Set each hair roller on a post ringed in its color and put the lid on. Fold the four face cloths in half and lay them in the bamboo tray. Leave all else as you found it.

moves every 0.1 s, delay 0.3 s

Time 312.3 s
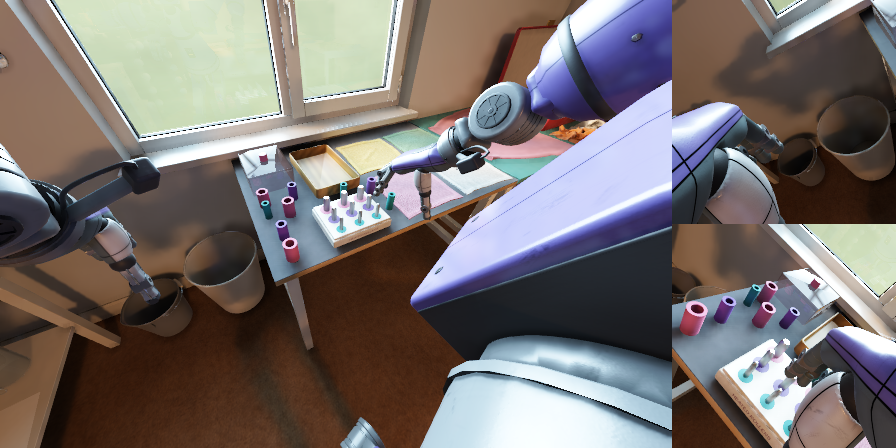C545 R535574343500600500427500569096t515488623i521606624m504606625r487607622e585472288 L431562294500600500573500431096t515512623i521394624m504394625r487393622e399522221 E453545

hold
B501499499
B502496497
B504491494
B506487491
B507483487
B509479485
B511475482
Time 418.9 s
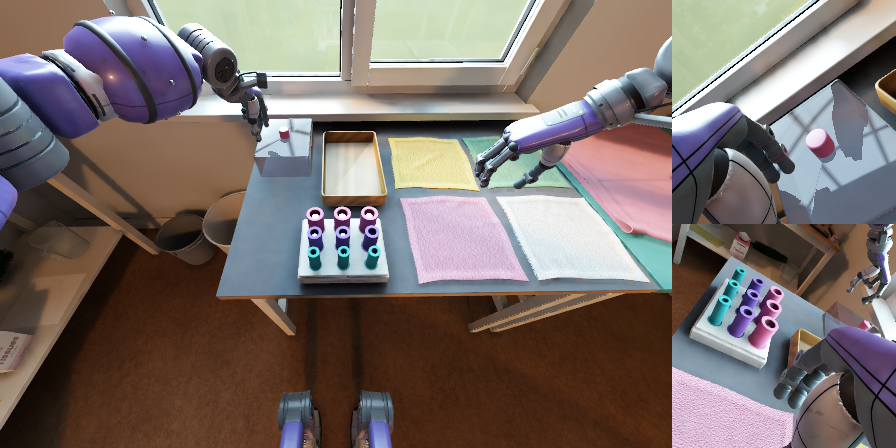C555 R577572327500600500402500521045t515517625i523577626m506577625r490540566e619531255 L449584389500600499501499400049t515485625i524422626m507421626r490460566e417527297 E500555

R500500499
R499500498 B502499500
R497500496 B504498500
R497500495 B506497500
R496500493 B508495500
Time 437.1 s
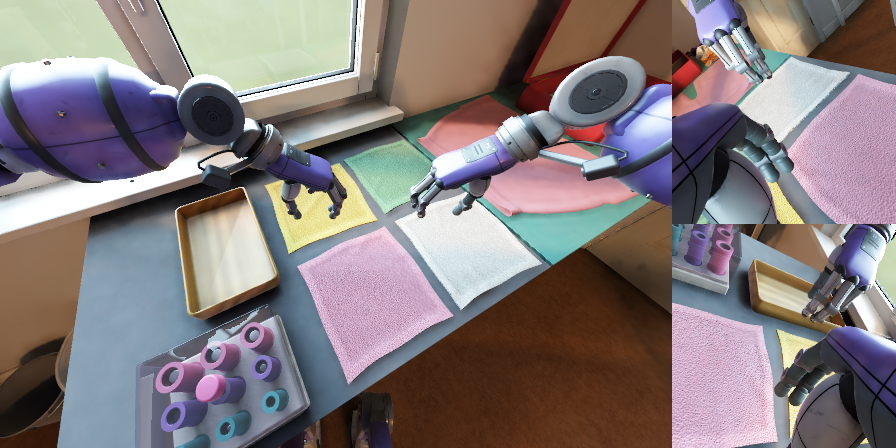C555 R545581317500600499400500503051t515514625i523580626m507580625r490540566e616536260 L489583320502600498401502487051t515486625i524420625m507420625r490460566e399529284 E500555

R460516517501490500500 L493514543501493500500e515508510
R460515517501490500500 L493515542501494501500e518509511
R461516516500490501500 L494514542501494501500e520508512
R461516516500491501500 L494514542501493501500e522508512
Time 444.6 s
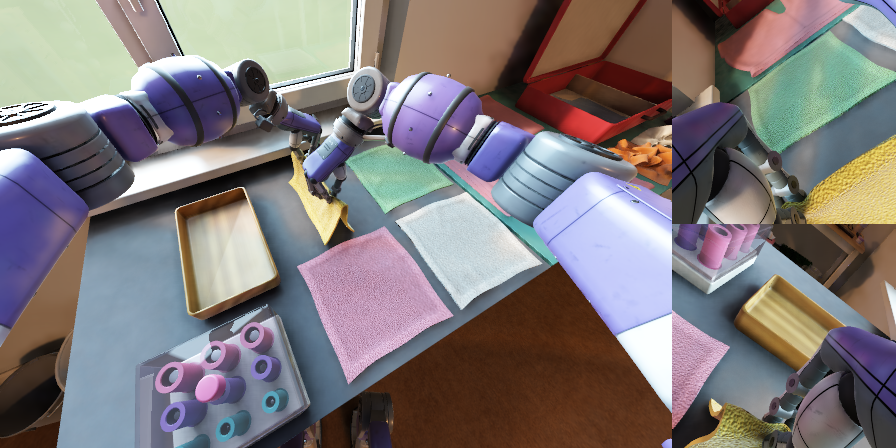C555 R494595337500600500411500454000t515530624i523544624m506544624r490543555e564546299 L482595373500600500412500453000t515471624i524457623m506458623r490457555e426537299 E500555

R497493492499501501500 L498493491
R499496496 L499496495500501499500
hold
hold
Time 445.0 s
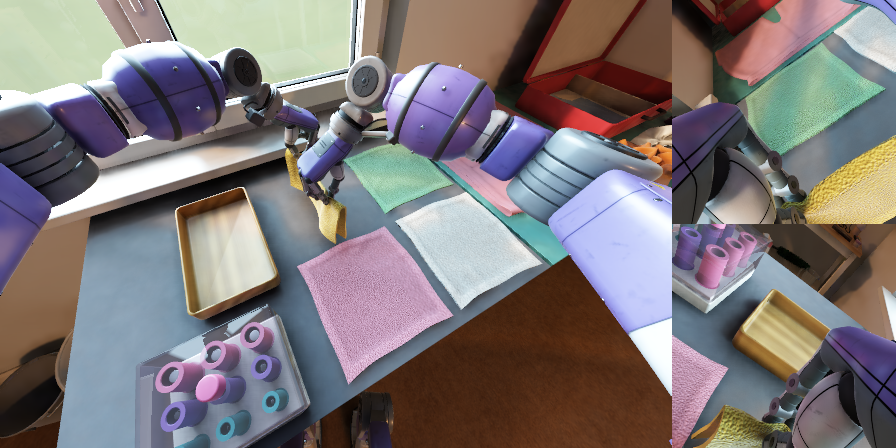C555 R493589331500600500411500455000t515530624i523544624m506544624r490543555e568545299 L481589368500600500411500455000t515471624i524457623m506458623r490457555e420534297 E500555

R500501500
hold
hold
hold
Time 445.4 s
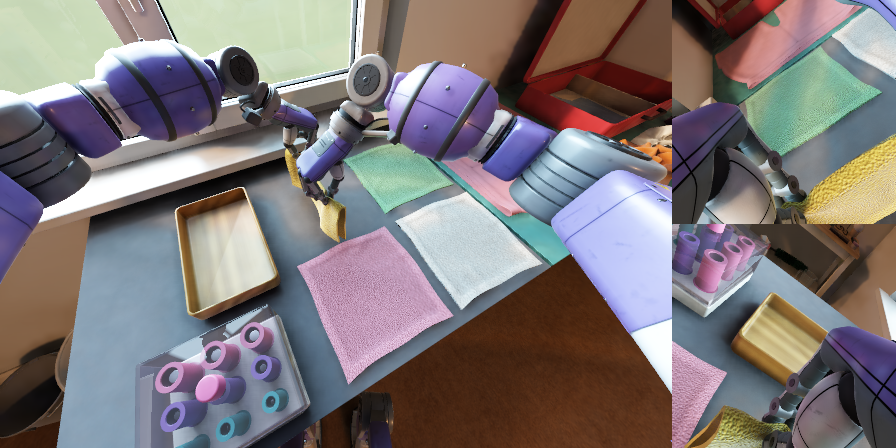C555 R493588330499600500411499455000t515530624i523544624m506544624r490543555e569545298 L481588366500600500410500455000t515471624i524457623m506458623r490457555e418533297 E500555

hold
R495500498 L496501498e496497498
R490501495 L491501495500500501500e492496497
R483502490 L483501491e484498492
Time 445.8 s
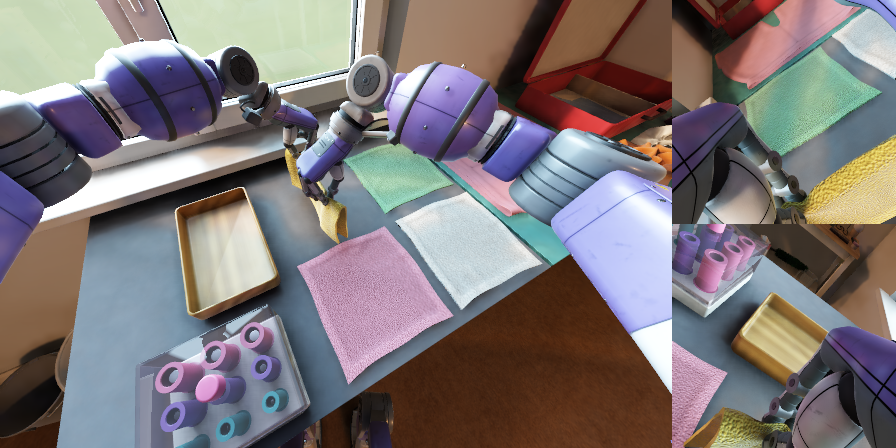C555 R493588330499600500411499455000t515530624i523544624m506544624r490543555e569545298 L481588366500600500410500455000t515471624i524457623m506458623r490457555e418533297 E500555

R478503487501500499500 L477503487e477500487
R473503484 L473503485e475500485
R472504484 L471503484e475500483
R471504483 L471503483
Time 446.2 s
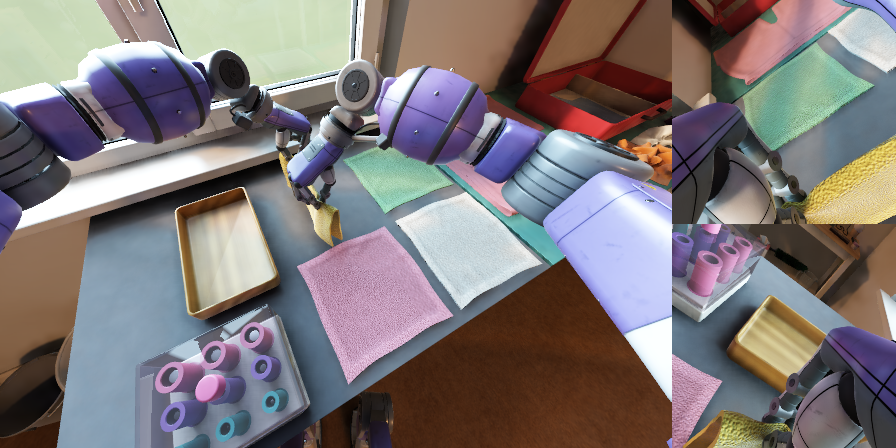C555 R487589327500600500411500455000t515530624i523544624m506544624r490543555e567545299 L475589363499600500410500455000t515471624i524457623m506458623r490457555e414532295 E500555

R470504483 L471504483
R471504483 L471504484
R471505483 L470505484
R473507485e482501501 L472507485
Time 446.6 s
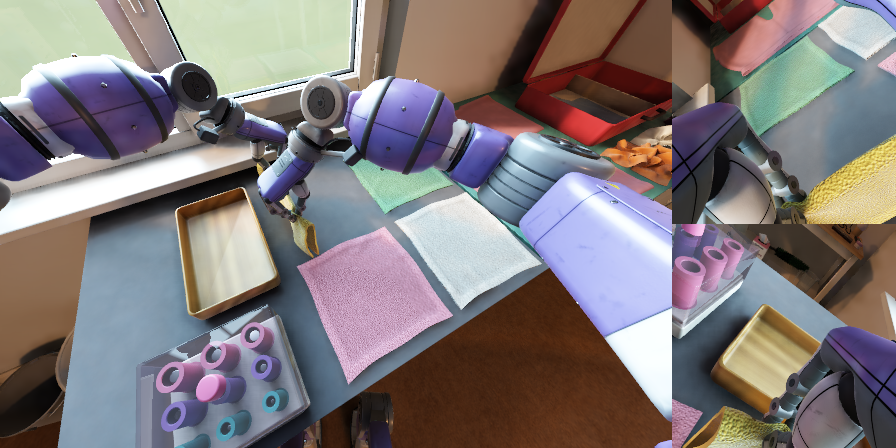C555 R474591320501600500411501455000t515530624i523544624m506544624r490543555e560546300 L463591356500600500411500455000t515471624i524457623m506458623r490457555e402533287 E500555

R475508487 L474508487
R477509488 L477509488
R479509489 L479508489
R479509490 L479509489e490499487
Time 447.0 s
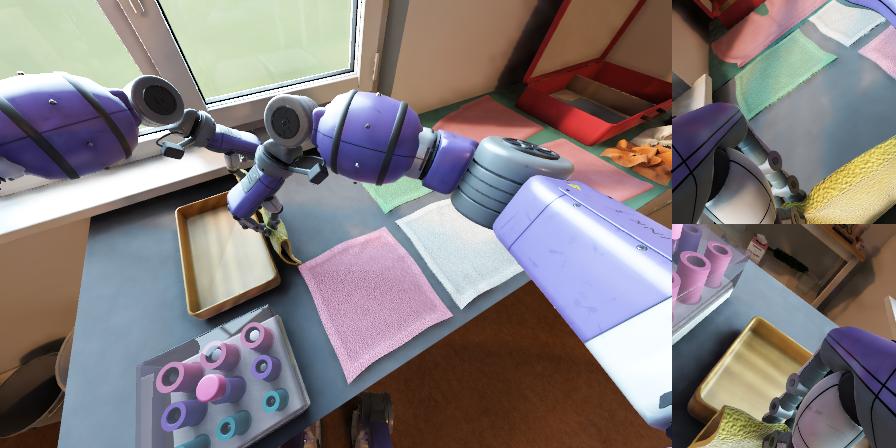C555 R463593314501600500411501455000t515530624i523544624m506544624r490543555e551548300 L452593350500600500411500455000t515471624i524457623m506458623r490457555e393534279 E500555

R479509490 L479509489
R479510489 L479509490
R480510490e485500498 L480510490
R483510491e486498499 L482511491
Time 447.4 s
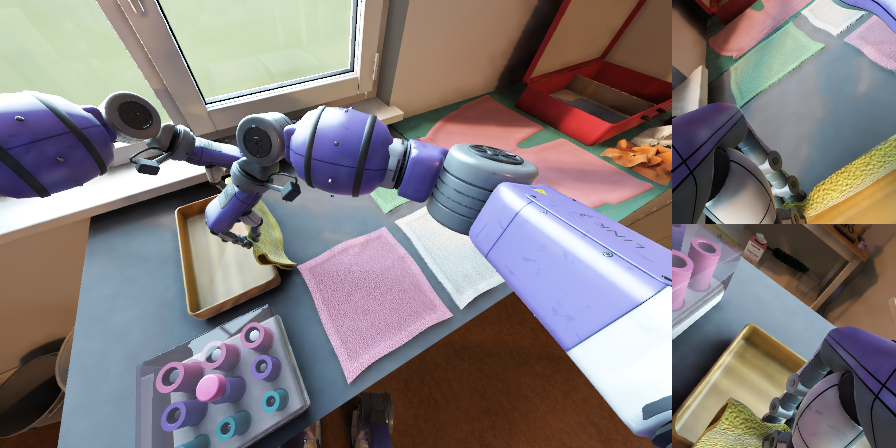C555 R452598309501600500411501455000t515530624i523544624m506544624r490543555e543550300 L441597345500600500410500456000t515471624i524457623m506458623r490457555e388535272 E500555

R484510492 L483511492
R486510493 L486510493
R487510493 L487510493
R487510493 L487509494
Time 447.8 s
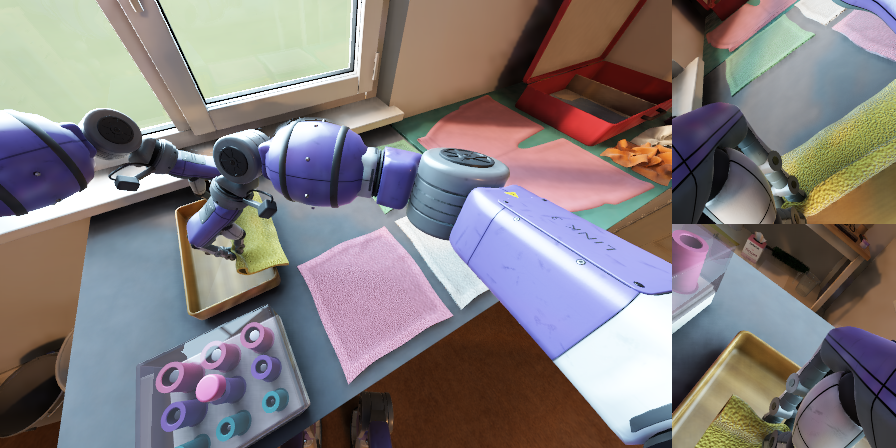C555 R445601305501600500411501455000t515530624i523544624m506544624r490543555e535550299 L433601341500600500410500456000t515471624i524457623m506458623r490457555e384535266 E500555

R488510494 L487509494
R488509494 L487509494
R488509494 L488509494
R489508494 L490508494
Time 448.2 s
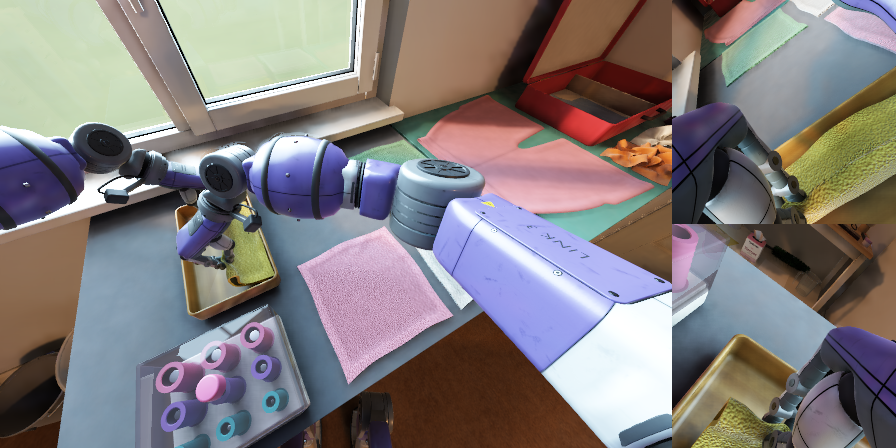C555 R438606301501600500411501455000t515530624i523544624m506544624r490543555e529552297 L426606338500600500410500455000t515471624i524457623m506458623r490457555e383537263 E500555

R491507495 L491507495
R493506497 L492506496
R493505497 L493505497
R496503498 L496503498
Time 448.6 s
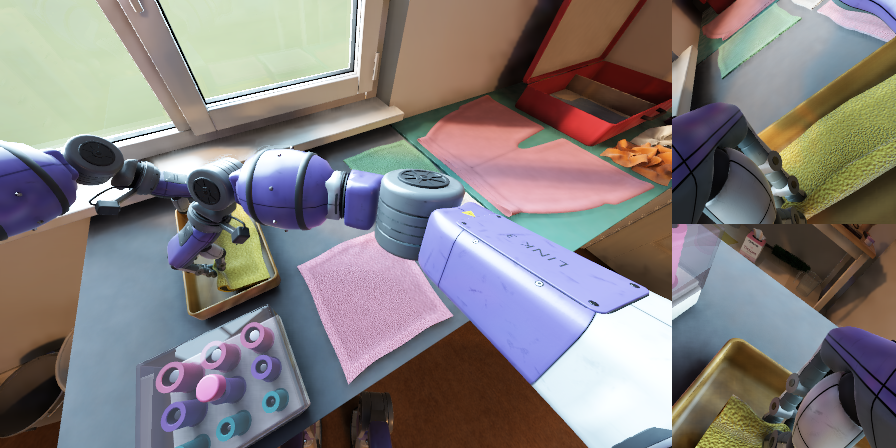C555 R433610299501600500411501455000t515530624i523544624m506544624r490543555e524554294 L421609335500600500410500456000t515471624i524457623m506458623r490457555e382538260 E500555

hold
hold
R500500500t502526491 Lt502473491m498508495
Rt502520494i498497498m500497496r500499503 Lt501479494i498502499m499500498r500501503
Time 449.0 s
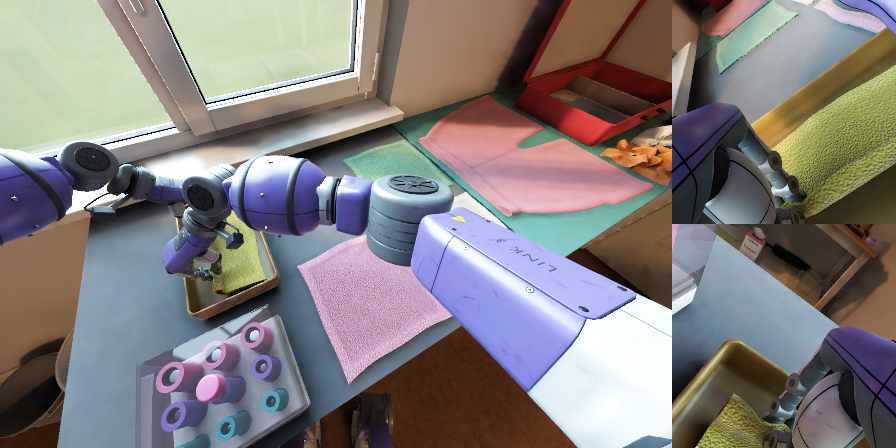C555 R431612298501600500411501455000t515530624i523544624m506544624r490543555e521555293 L419611334500600500410500455000t515471624i524457623m506458623r490457555e381538259 E500555

Rt500508498i501511501m501511500r500499505 Lt500491498i500490502m501487501r500501505
Rt499498500i501519501m500519501r500496507 Lt500501500i501481503m500481502r500504507
Rt499494501i500518501m499519501r500498507 Lt500503500i500479501m500481502r500502507
Ri499513500m499514501r500499506 Lt500506501i499482500m500486502r500501506
Rt500497501i499505500m500505500r500501503 Lt500503501i499492499m500494501r500499503
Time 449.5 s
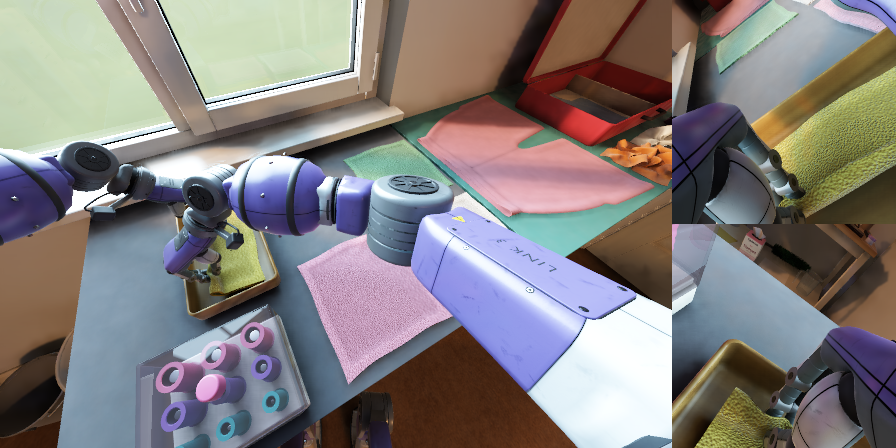C555 R431612298500600500411501455003t516534623i524552625m507552624r490542559e521555293 L419611334500600500410499455003t515469624i524451625m506450623r490458559e381538259 E500555

Ri500501500 Li500499499
Rm500500501 Lt500499500
Ri500499500 Li500501500
hold
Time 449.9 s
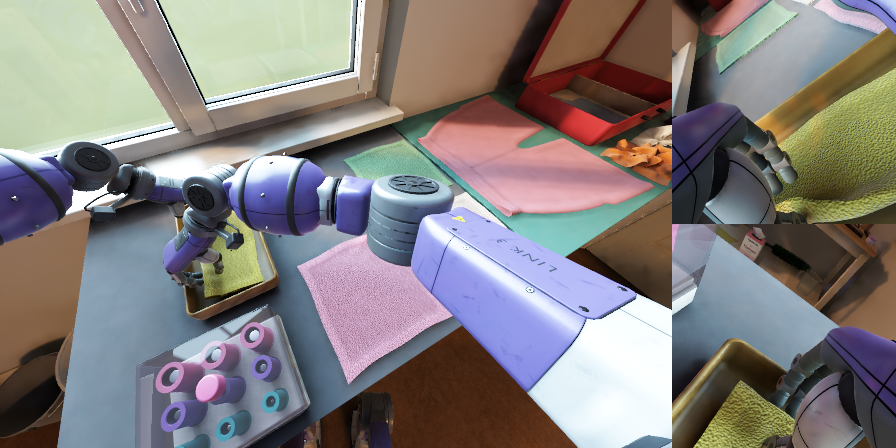C555 R431612298500600500411501455025t515527624i524567625m506567625r490540566e521555293 L419611334499600500410499455026t515473624i523432626m506433625r490460566e381538259 E500555

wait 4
R500495500 L500496500
R500490500 L500490500
R500484500 L500484500
R500480500 L500479500
R500478500e503486507 L500477500e498489497
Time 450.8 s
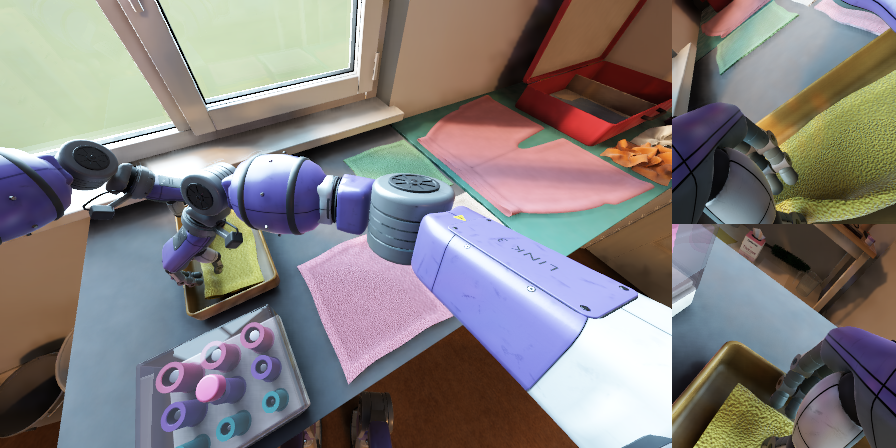C555 R431610298500600500411500455024t515527625i524566625m506567626r490540566e522555293 L419610334499600500410499456024t515473625i523434625m506433626r490460566e381538259 E500555

R500478500 L500478500
R500482500 L500482500
R500487500 L500488500
R500493500 L500494500
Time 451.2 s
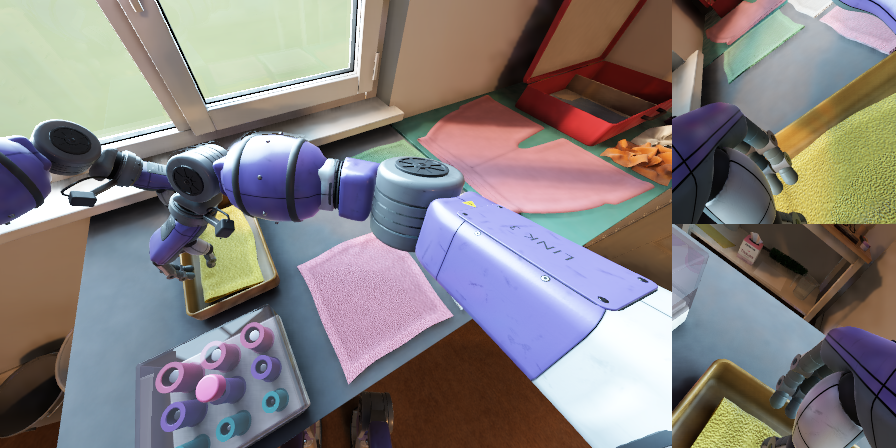C555 R431601298500600501411501455024t515527625i524566625m506567626r490540566e522550295 L419600334499600500410499456024t515473625i523434625m506433626r490460566e380534257 E500555

hold
hold
hold
hold
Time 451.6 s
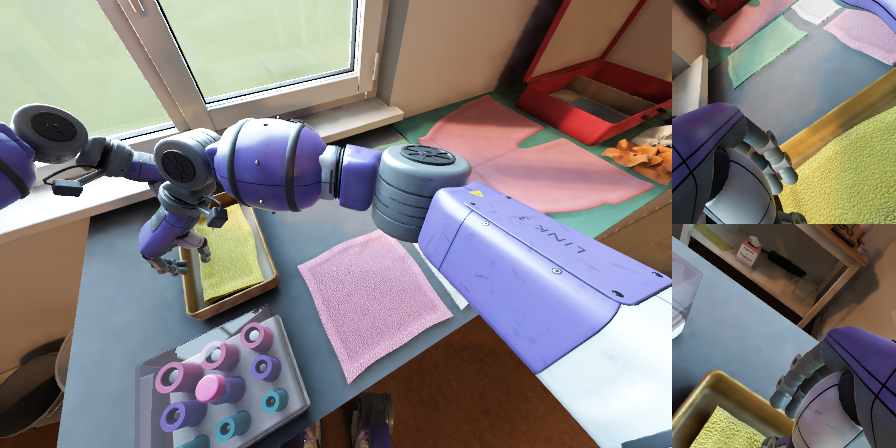C555 R431597298501600500411501455024t515527625i524566625m506567626r490540566e523547297 L419596334499600500410499455024t515473625i523434625m506433626r490460566e379532256 E500555

R505500502t500495500i500506500m500505500 L504500502t500506500i500494500m500495500
R511500504t500489500i500511500m500511500 L510499503t500511500i500489500m500489500
R519499506t500487500i500512500m500512500 L518499506t500512500i500488500m500488500
R527499508500501500500i500508500 L525499508
R535499511 L533499510
R541499514e539499506 L539499512
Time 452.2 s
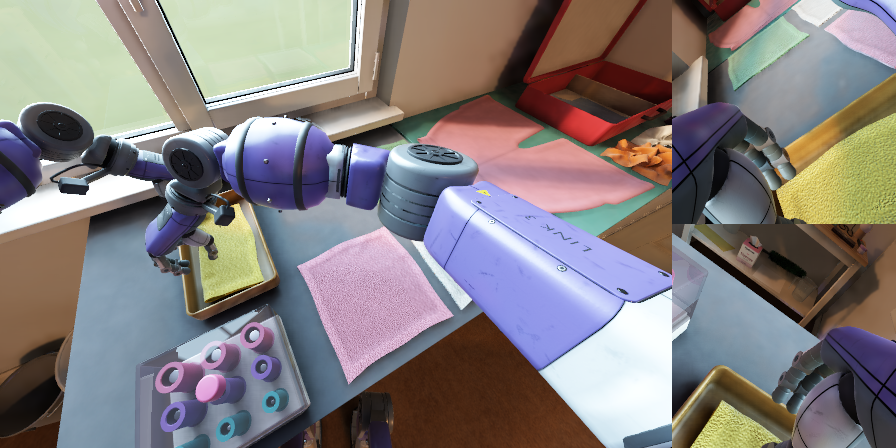C555 R434597299500600500411501455040t515520625i524575625m506574626r490540566e525547297 L422596335499600500410499455040t515480625i523426625m506426626r490460566e380533257 E500555

R544499515e541498504 L543499513t500501500
R546498515e542499502 L545499513
R545499514e540500499 L544499513e517499525
R546498514e540499497 L544499512e519499525
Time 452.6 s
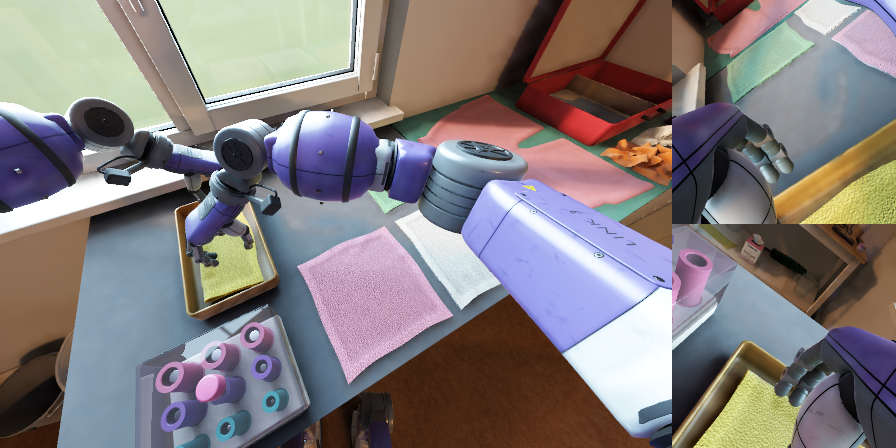C555 R450596304500600501410500456051t515513625i524580625m506580626r490540566e539548300 L437596340499600500410499455050t515486625i523421625m506420626r490460566e383534265 E500555

R546499511e539500494 L544500507e518500522
R546501506e540500492 L545502501e517501519
R545502497e541501489 L543504491e514500514
R544504488e542502485 L541505483e510500509
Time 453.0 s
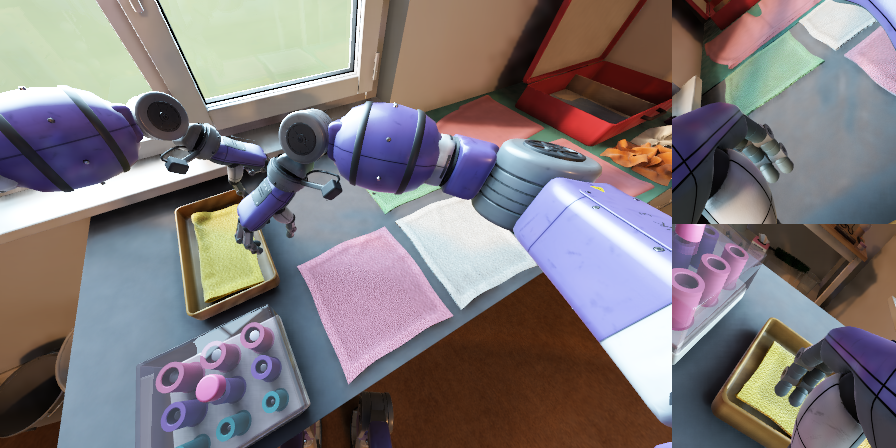C555 R471595310500600501410500456052t515513625i524580625m506580626r490540566e558548300 L457595345499600500410499455051t515486625i523421625m506420626r490460566e391534276 E500555

R542507479e542502481 L539506476e509501508
R538509473e539502479 L536508473e508502507
R537509471e538502477 L535509472
R537509470e538501474 L536508471
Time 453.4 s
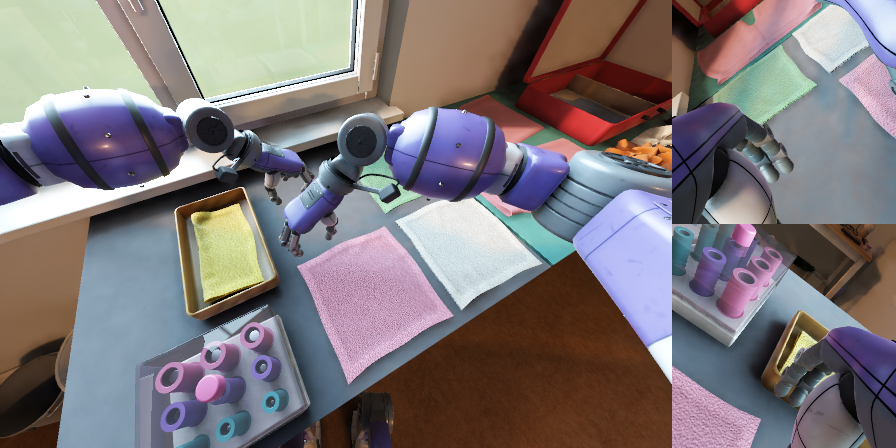C555 R488596308500600501410500456052t515513625i524580625m506580626r490540566e576548294 L474597341499600500410499455051t515486625i523421625m506420626r490460566e398534283 E500555

R537508471e535499472 L536508471
R536508472e533497470 L535508472
R536509471e533495467 L535509472
R535510472 L533509474
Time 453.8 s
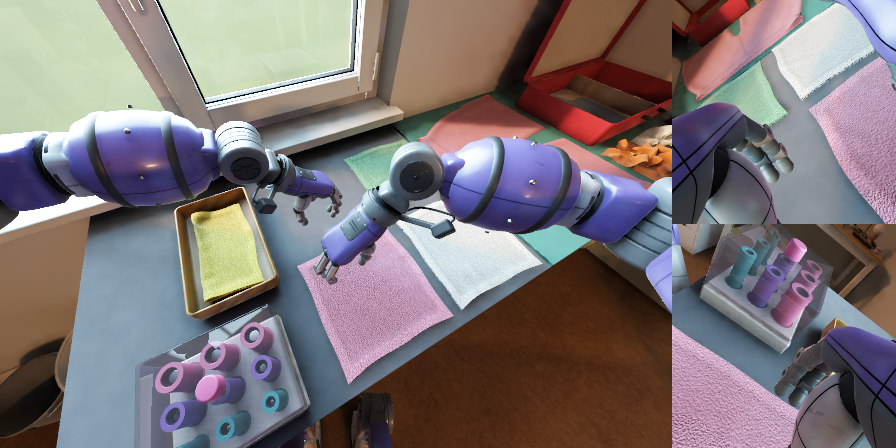C555 R507600294500600501410500456052t515513625i524580625m506580626r490540566e594549284 L491601327499600500410499456051t515486625i523421625m506420626r490460566e403536287 E500555

R529514475499500500500 L527513478500500499500
R522518481 L519518483
R512520488 L510520488501500499500
R506520493499500501500 L504519493
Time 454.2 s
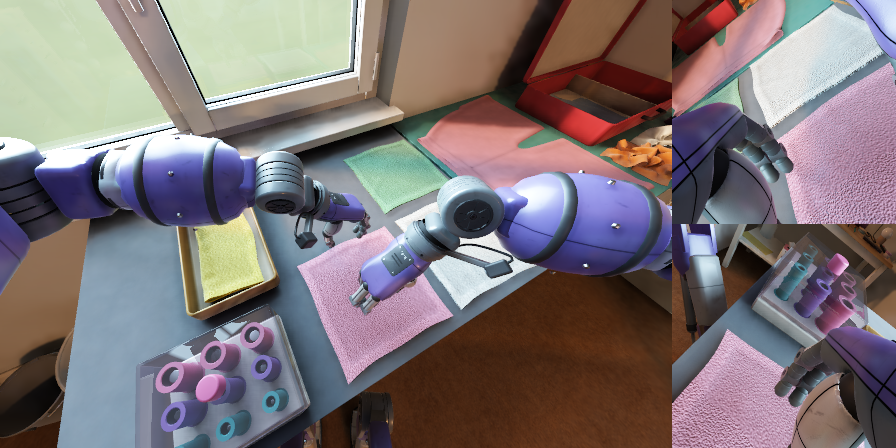C555 R522605282500600501410500456052t515513625i524580625m506580626r490540566e608547269 L506605315500600500410500456051t515486625i523421625m506420626r490460566e411541291 E500555

R502518497 L501517497500500499500
R501513498 L501513499500500499500
R500510499 L500510499
R500508500 L500508500
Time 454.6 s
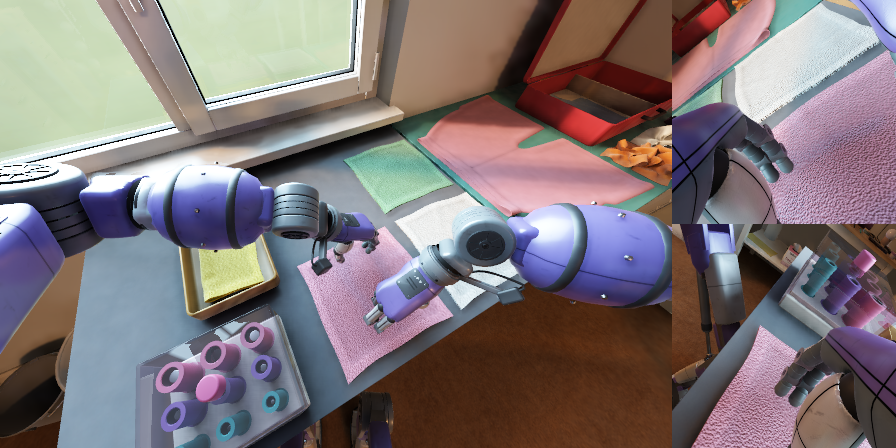C555 R527612277499600500410499456052t515513625i524580625m506580626r490540566e613548261 L510612311501600501411501455051t515486625i523421625m506420626r490460566e415549291 E500555

R500507500 L500507500
R500506500 L500505500
Rm500501500 L500504500
Rm500501500
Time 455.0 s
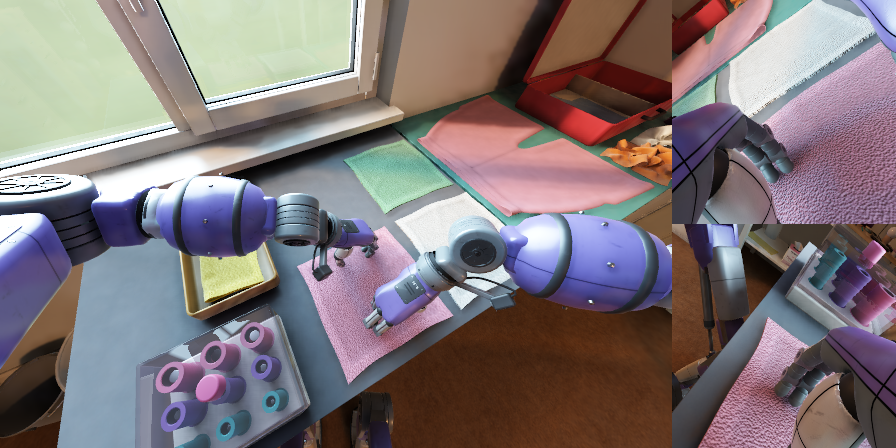C555 R527617276499600499410499456052t515513625i524580625m506580626r490540566e612550261 L510617311501600501411502455051t515486625i523421625m506420626r490460566e415552290 E500555

hold
Rt500501500 Lt500499500
Rt500503500i500498500m500498500 Lt500497500i500502500m500503500
Rt500505500i500495500m500495500 Lt500495500i500505500m500505500
hold
Ri500495500m500495500 Li500505500m500505500
Ri500495500m500495500 Lt500495500i500505500m500505500
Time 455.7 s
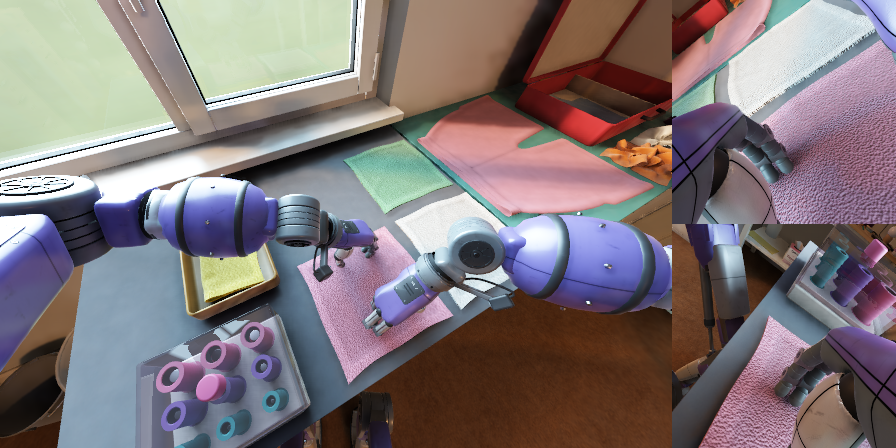C555 R527618276499600500410499456052t515513624i524580625m506580625r490540566e612551261 L511618311501600501411501455051t515487624i523421625m506421625r490460566e416552290 E500555

Rt500501500m500495500 Lm500505500
Ri500495500m500495500 Lt500499500i500505500m500505500
Ri500495500m500495500 Li500505500m500505500
Ri500495500m500495500 Li500505500m500506500
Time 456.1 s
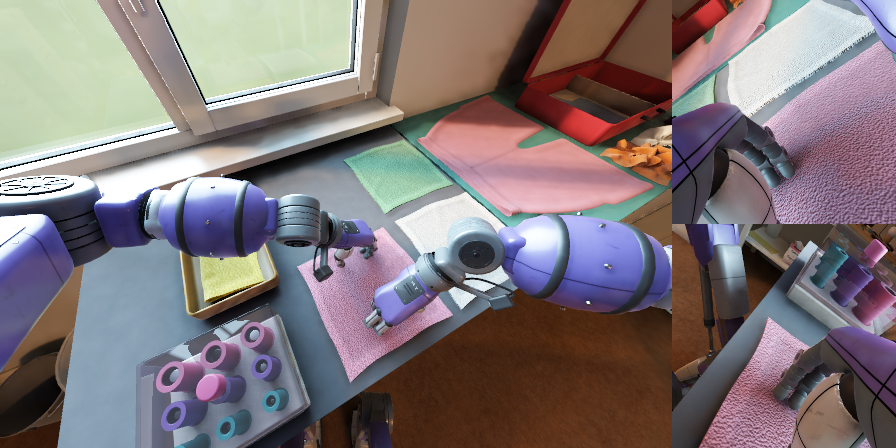C555 R527618276499600500410499456047t515513624i524576625m506575625r490540566e612551261 L511618311501600501411502455045t515487625i523426625m506426625r490460566e416552291 E500555

Ri500495500m500495500 Li500505500m500506500
Ri500494500m500495500 Li500506500m500506500
Ri500494500m500494500 Li500506500m500506500
Ri500493500m500494500 Li500506500m500506500
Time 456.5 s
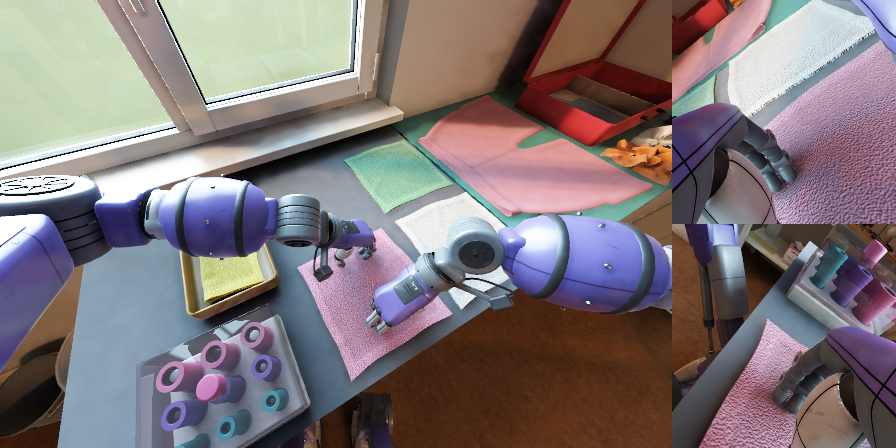C555 R527618276499600500410499456045t515512624i524573626m506572625r490540566e612551261 L511618311501600501410502455041t514487625i523431626m506431626r490460566e416552290 E500555

Ri500493499m500494499 Li500507500m500506500
Ri500492499m500493499 Li500507499m500507499
Ri500492499m500494499 Li500508499m500507499
Rm500495500 Li500507499m500507499
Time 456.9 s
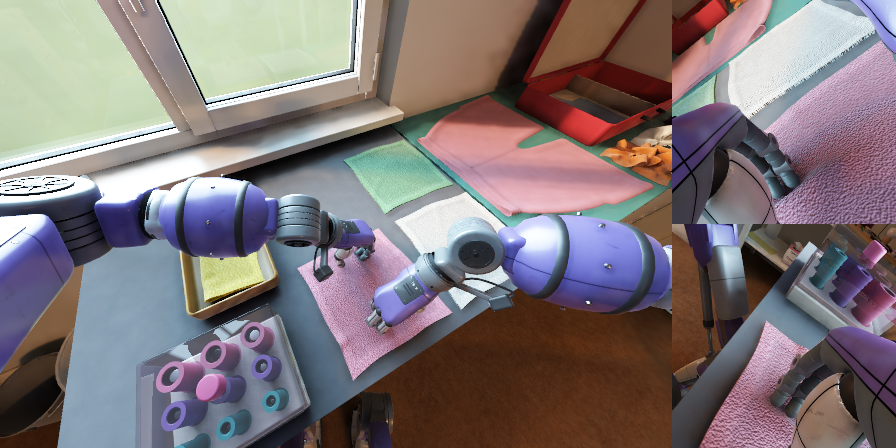C555 R527618276498600500410498456040t515512624i524568626m506567626r490540566e612551261 L511618311502600501410502455035t514487625i524437626m506438626r490460566e416552290 E500555

Ri499494500m500495500 Li500506500m500506500
Ri499494500m500494500 Li500506500m500506500
Ri500493500m500494500 Li500506499m500506500
Ri500498499m500493499 Lt501489499i499504498m500504498
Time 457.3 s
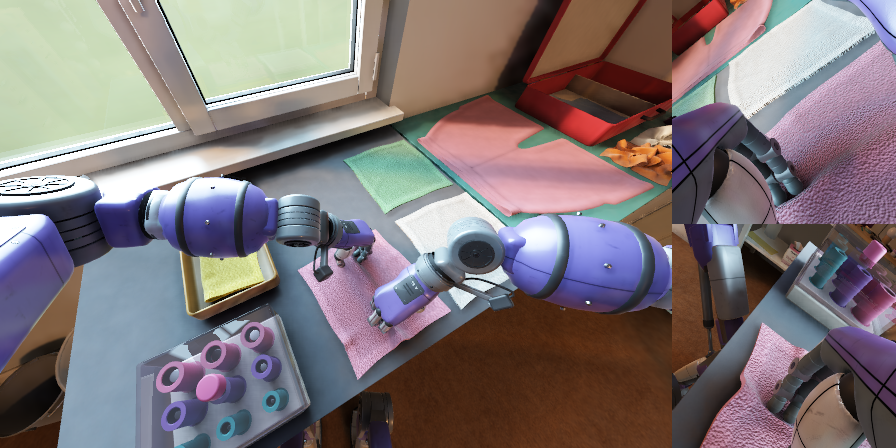C555 R527618276499600500410499456034t515512624i524561626m507561625r490540566e612551261 L511618311502600501410502455027t514487625i524445626m506445626r490460566e416552290 E500555

Rm500493499 Lt502477497i497508497m499508496r500500498
Rm499493499 Lt502468493i496511495m498511493r500500497
R502504501t500506500i499498500m499498499 Lt503468491i496512495m498512493r500500497
Rt501517498i499493498m499494497r500500499 Lt502475492i497511495m498511495r500500497
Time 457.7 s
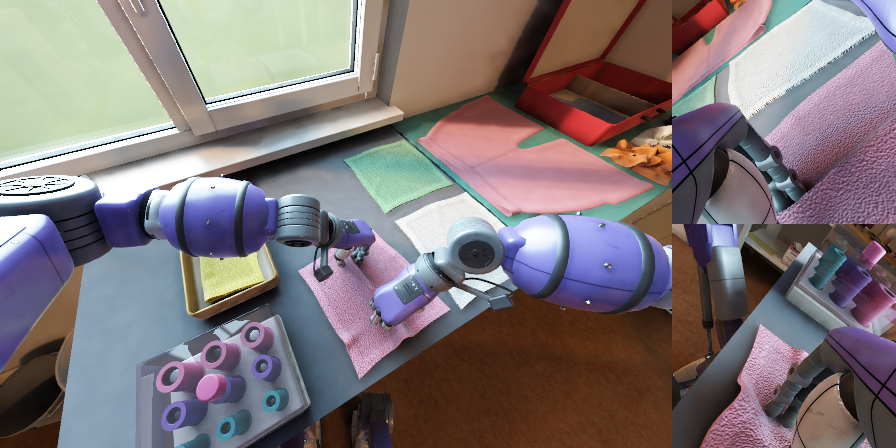C555 R527618276498600500410498456029t515513624i524557626m507556626r490540566e612551261 L511618311502600501410502456020t515486625i524452625m507451626r490460566e416552290 E500555

Rt502528495i498488496m499489494r500500497 Lm498510495r500500497
Rt503533491i497485494m499486492 Lt502473491r500500497
Ri497488496m499489495r500500497 Li497510495r500499497
Rt503521493i498490497m499489495r500500497 Lm499509494r500499497
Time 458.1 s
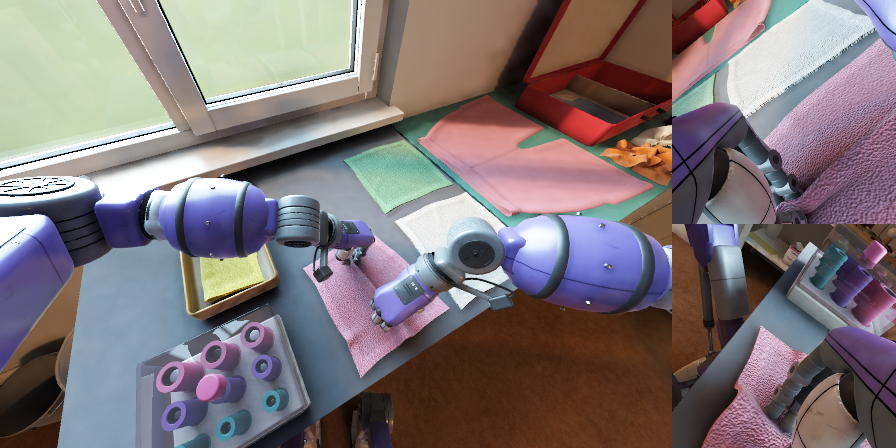C555 R527618276499600500410499456026t514514625i523557626m506553626r490540566e612551261 L511618311501600501410502455000t516472623i523456623m506456623r490460563e416553290 E500555

Rr500500497
Rt503524492i498489496m499488494r500500497 Lt502473490r500499498
Rr500501497 Li495508495
Rt503526491i496488495 Lr500499499
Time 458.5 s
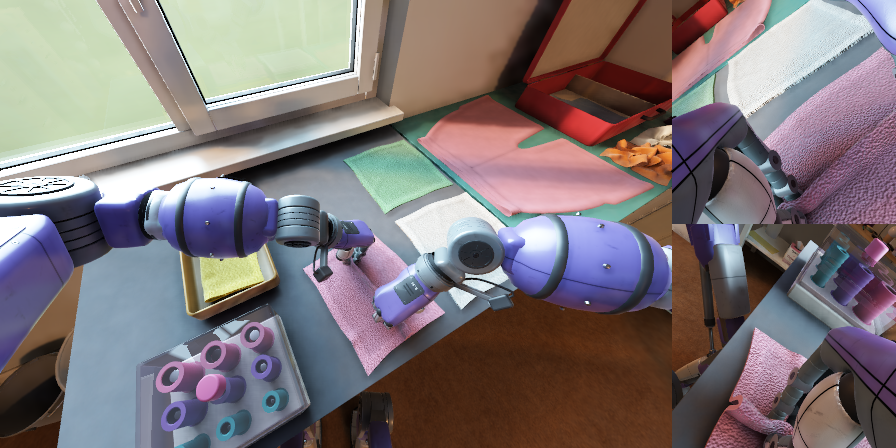C555 R527618276499600500410499456001t515530623i522546623m505546623r490540562e612551261 L511618311501600501410502455000t516471624i523457623m505457623r490459558e416553290 E500555

Rr500501498 Lr500499499
Rt503528490
Rr500501498
Ri495490495
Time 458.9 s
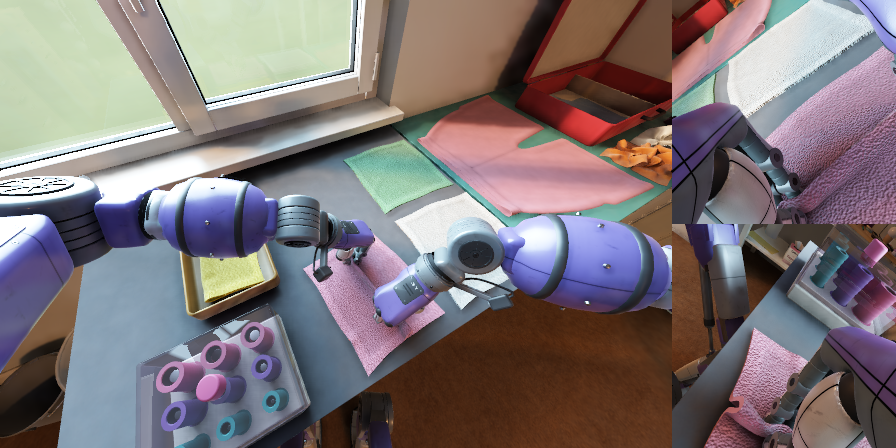C555 R527618276499600500410499456001t515529623i522545624m506545624r490541558e612551261 L511618311501600501411502455000t516471623i524456623m506457623r490458556e416553290 E500555

Rr499501499
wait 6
R501499500500499500500 L500498501500499500500
R500495500500497499500 L500494501500498500500
R499490499500497499500 L501490501500497500500
R499487498500497500500 L501488501500496501500i494510495
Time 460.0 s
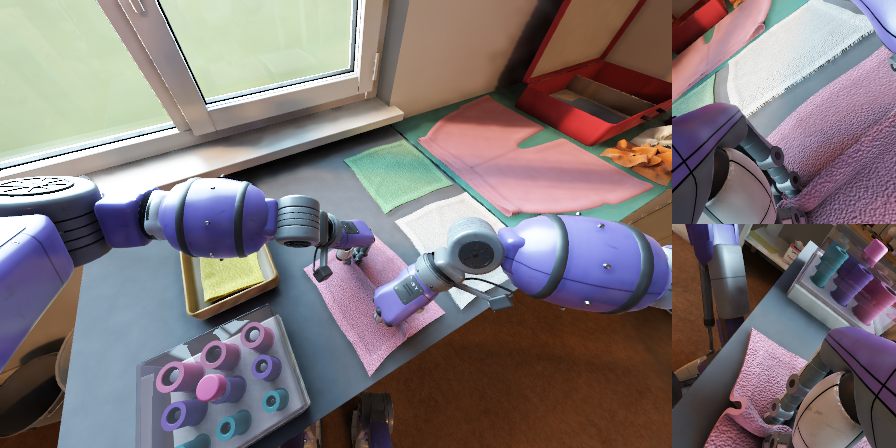C555 R527618277499600500410499456001t515529623i524544624m506545624r489543555e612551261 L511618311501600501410502455000t516470623i525456623m506457623r490457556e416553290 E500555

R499487498500497500500 L501487501500497501500
R499487500500497500500 L501487502500498500500
R498487500 L500487502499498500500e500490504
R498487500500499500500e500493504 L500487502
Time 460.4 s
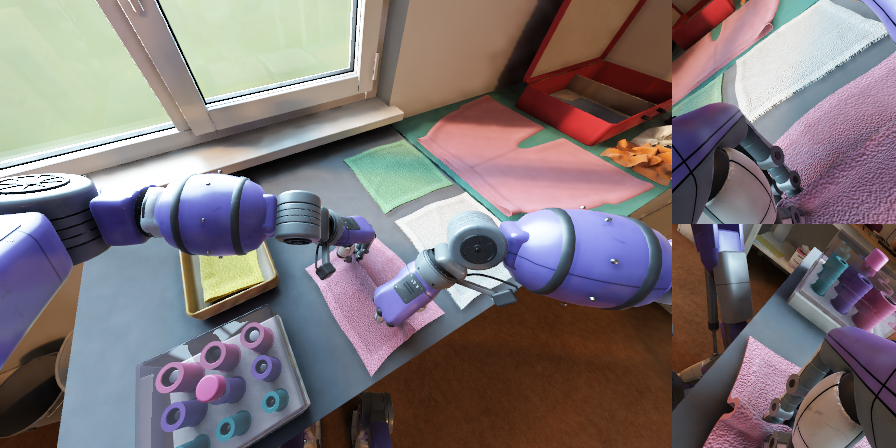C555 R527615276500600500412500453001t515529624i524544624m506546624r489543555e612550262 L511615311501600501412501452000t517470623i525455623m506457623r490457556e416552290 E500555

R498487501 L500487502
R498487502 L499486503
R497483504500501500500 L499482505500501501500
R496478505499502500500 L499478506500502501500
